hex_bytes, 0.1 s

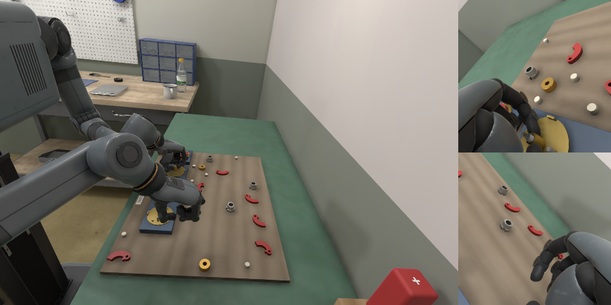R -72 404 370, 0 100 0, 94 0 34, 12, tips 17 27 108, 26 66 109, 6 44 75, -13 40 66. L -149 473 661, 3 100 5, -57 5 -82, 2, tips 17 -32 107, 25 -56 109, 6 -45 64, -14 -43 57. Base. Camera 512, 5 51 86, 100 -10 0

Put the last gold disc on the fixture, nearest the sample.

800800800800800800E008008008008008008008008008008008008007FC805811800800800FFF800800800800800800800800800800800800800800800
